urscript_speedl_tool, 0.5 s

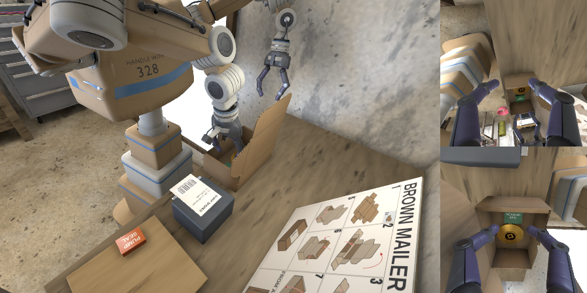R 49 416 453, 12 98 13, -76 0 65, 48, tips 0 -34 146, 0 31 146. L 206 342 705, -6 96 -27, 74 -14 -66, 52, tips 0 35 146, 0 -34 147. Base. Camera 1357, 4 65 76, 100 -7 0

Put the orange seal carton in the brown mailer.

speedl(in_tool([0.013, 0.001, -0.016, 0.00, 0.00, 0.02]), a=5) # right
rq_move(140) # right
set_thumb([0.000, 0.000, 0.000]) # right
set_index([0.000, 0.000, 0.000]) # right
speedl(in_tool([0.001, 0.001, 0.000, 0.00, 0.00, 0.00]), a=5) # left
rq_move(151) # left
set_thumb([0.000, 0.000, 0.000]) # left
set_index([0.000, 0.000, 0.000]) # left
set_base([0.000, 0.000, 0.000])
